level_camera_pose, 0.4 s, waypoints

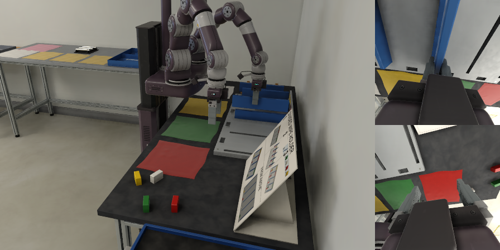R 110 506 1126, 0 100 0, -26 0 -96, 94. L 354 598 1514, 0 100 -1, -26 -1 -97, 18. Base. Camera 1567, 0 44 90, 100 0 0
R527626531500600500474500404094 L589649629500600499474499403018 B500500500

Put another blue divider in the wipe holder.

R527627531500600500474500404094 L588649628500600499474499403000 B508396501
